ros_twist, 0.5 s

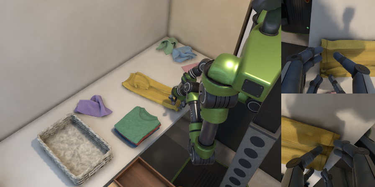R 371 -135 858, -1 15 -99, -88 -48 -6, 23, tips 0 -21 145, 12 20 147, -12 20 146. L 362 -29 859, 8 -17 -98, 99 8 6, 24, tips 0 21 146, 12 -20 146, -12 -20 146. Base. Camera -124 953 2050, 43 -55 -72, -78 -62 1

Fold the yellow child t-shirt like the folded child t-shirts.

right_twist: {linear: {x: 0.002, y: 0.001, z: -0.029}, angular: {x: 0.00, y: 0.00, z: 0.00}}
right_gripper: {position: 0.024}
right_thumb: {thumb_x: 0.000, thumb_y: 0.000, thumb_z: 0.000}
right_index: {index_x: 0.000, index_y: 0.000, index_z: 0.000}
right_middle: {middle_x: 0.000, middle_y: 0.000, middle_z: 0.000}
left_twist: {linear: {x: 0.000, y: 0.000, z: -0.029}, angular: {x: 0.00, y: 0.00, z: 0.00}}
left_gripper: {position: 0.024}
left_thumb: {thumb_x: 0.000, thumb_y: 0.000, thumb_z: 0.000}
left_index: {index_x: 0.000, index_y: 0.000, index_z: 0.000}
left_middle: {middle_x: 0.000, middle_y: 0.000, middle_z: 0.000}
cmd_vel: {linear: {x: 0.000, y: 0.000}, angular: {z: 0.000}}
